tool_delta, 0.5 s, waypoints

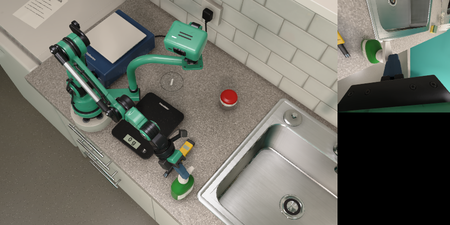R 43 932 307, 51 76 -39, 60 -65 -47, 0. Camera 1097, 0 88 48, 100 0 0

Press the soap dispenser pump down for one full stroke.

R500496505502500500501
